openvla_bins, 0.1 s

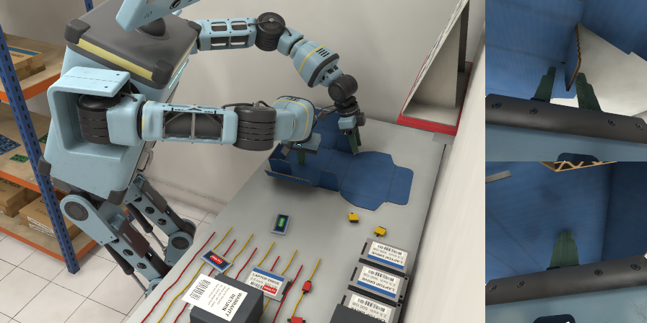R 193 -3 1391, 12 63 77, -92 -22 33, 0. L 380 -53 1430, 32 85 42, 41 -52 75, 34. Base. Camera 806, -1 -82 -57

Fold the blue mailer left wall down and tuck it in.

128 128 128 128 128 128 1 128 128 128 128 128 128 69 128 128 128
